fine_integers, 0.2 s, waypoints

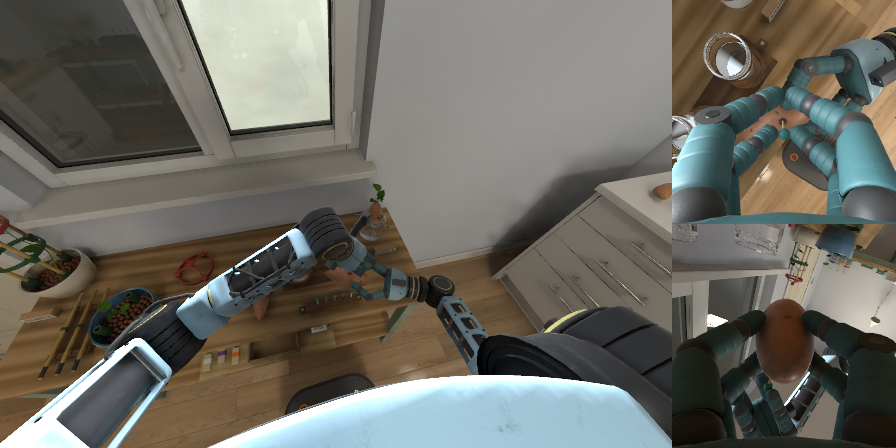R 373 -152 181, 44 90 0, -86 42 -30, 25, tips 19 -21 131, 19 21 131, -19 22 130, -19 -20 130. L 387 -143 273, 23 -36 -90, -84 -54 0, 0, tips 18 9 131, 19 -8 131, -19 -13 131, -19 13 131. Base. Camera 126 -22 766, 60 -17 -78, -27 -96 0
37344,-15200,18142,-10456,12198,6371,2500,1900,-2055,13061,1857,2065,13051,-1857,2153,13001,-1857,-2045,13040,38744,-14303,27301,25182,-13848,5677,2,1834,857,13104,1857,-764,13120,-1857,-1272,13111,-1857,1296,13125,0,0,0

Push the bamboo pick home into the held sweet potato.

37331,-15206,18168,-10456,12191,6370,987,1788,-409,12456,2057,-699,11747,-1657,-762,11524,-1657,798,11637,38661,-14354,27640,25183,-13849,5678,0,1835,465,13105,1857,-462,13123,-1857,-826,13113,-1857,924,13118,-2,1,0
